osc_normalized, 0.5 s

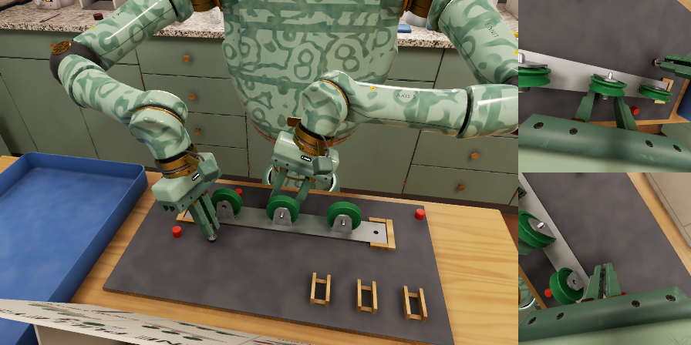R 473 -125 45, 11 31 -94, 94 -34 0, 7. L 386 -1 50, 17 -30 -94, 0 -95 31, 34. Base. Camera 894 58 522, -76 -16 -62, -19 98 -2

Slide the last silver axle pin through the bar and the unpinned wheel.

[-0.004, 0.016, 0.140, 0.027, 0.009, 0.014, 0.99, -0.095, 0.013, 0.047, -0.006, -0.030, -0.014, 0.38, 0.000, 0.000, 0.000]
